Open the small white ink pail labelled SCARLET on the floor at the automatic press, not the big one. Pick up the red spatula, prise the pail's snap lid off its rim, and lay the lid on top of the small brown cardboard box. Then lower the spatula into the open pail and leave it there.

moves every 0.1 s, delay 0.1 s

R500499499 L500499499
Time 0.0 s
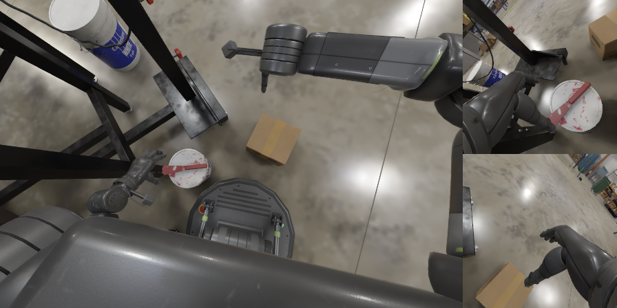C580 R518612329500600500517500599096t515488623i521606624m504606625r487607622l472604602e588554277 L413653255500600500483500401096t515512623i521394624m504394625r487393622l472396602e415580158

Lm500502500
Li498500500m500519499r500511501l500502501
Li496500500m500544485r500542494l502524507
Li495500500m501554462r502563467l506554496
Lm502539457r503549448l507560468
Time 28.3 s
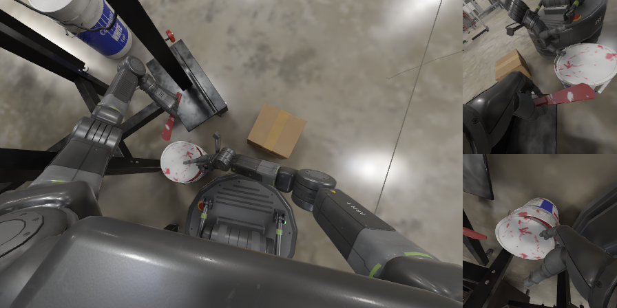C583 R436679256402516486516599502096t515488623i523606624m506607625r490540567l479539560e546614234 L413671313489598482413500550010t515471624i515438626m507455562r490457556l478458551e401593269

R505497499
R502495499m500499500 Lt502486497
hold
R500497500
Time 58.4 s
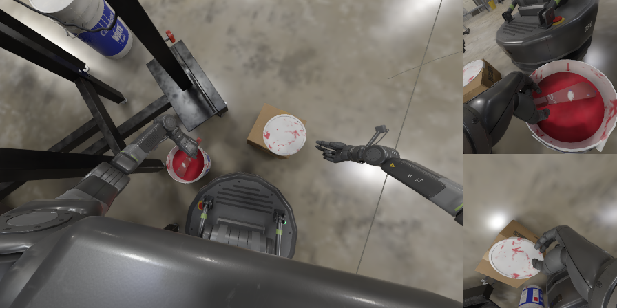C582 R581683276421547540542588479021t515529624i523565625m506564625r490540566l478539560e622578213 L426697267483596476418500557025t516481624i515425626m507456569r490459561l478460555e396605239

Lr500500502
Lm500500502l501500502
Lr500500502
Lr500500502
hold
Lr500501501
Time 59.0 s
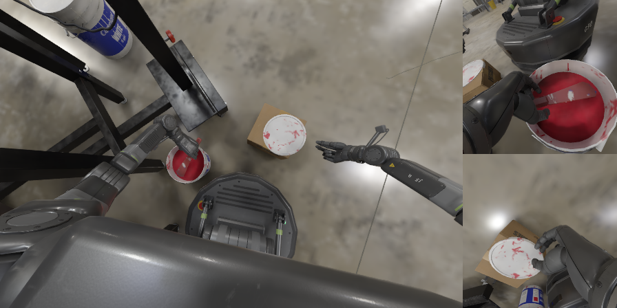C582 R581683276421547540542588479021t515529624i523565625m506564625r490540566l478539560e622578213 L426697267483596476418500557026t516481624i515425626m507456574r490459566l479461560e396605239

hold
hold
L500500500
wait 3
L501487501
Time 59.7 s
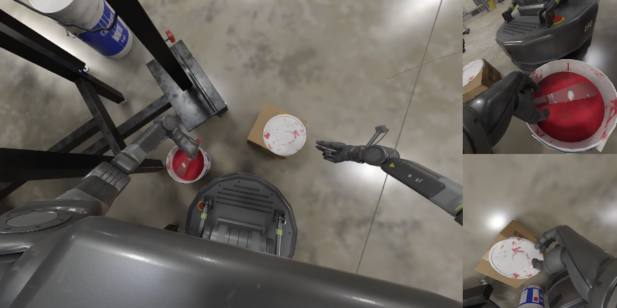C582 R581683276421547540542588479021t515529624i523565625m506564625r490540566l478539560e622578213 L426697267483596476418500557026t516481624i515425626m507456574r490460566l479461560e397605239

L502475503
L505466506
L509464508
L515464513
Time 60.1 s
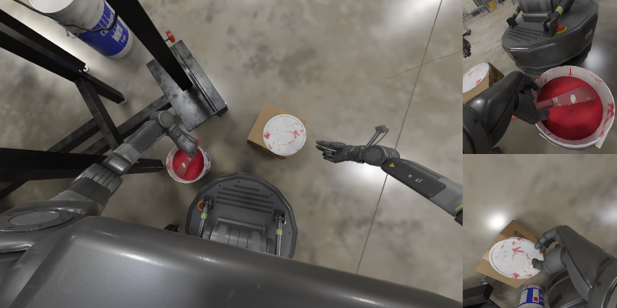C582 R582683276421547540542588479021t515529624i523565625m506564625r490540566l478539560e622578213 L427687269483596477418499557026t516481624i515425626m507456574r490460566l479461560e392602238

L521464518
L524466519
L523468518
L519475514
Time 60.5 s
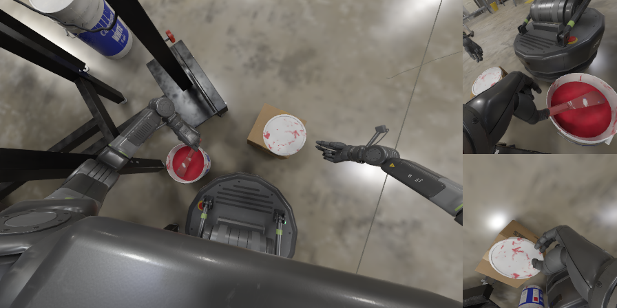C582 R582684276421547540542588479021t515529624i523565625m506564625r490540566l478539560e622578213 L436673276483596476418499557026t516481624i515425626m507456574r490460566l479461560e391600242

L513481510
L507489506
hold
hold
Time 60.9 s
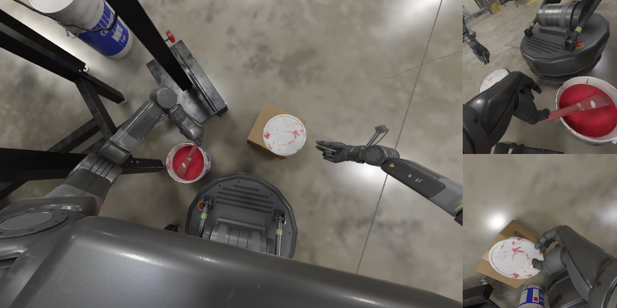C582 R581683276421547540542588479021t515529624i523565625m506564625r490540566l478539560e622578213 L441666280483596476418499557026t516481624i515425626m507456574r490460566l479461560e393600245

hold
hold
hold
hold
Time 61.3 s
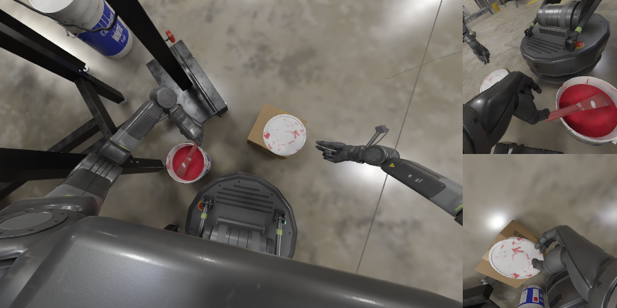C582 R581683276421547540542588479021t515529624i523565625m506564625r490540566l478539560e622578213 L441666280483596476418500557026t516481624i515425626m507456574r490460566l479461560e393600245

hold
hold
hold
hold
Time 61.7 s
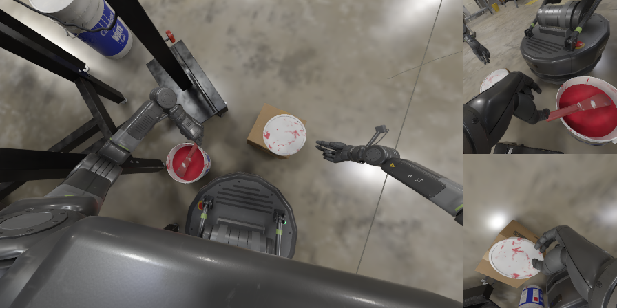C582 R581683276421547540542588479021t515529624i523565625m506564625r490540566l478539560e622578213 L440666280483596476418500557026t516481624i515425626m507456574r490460566l479461560e393600245

done
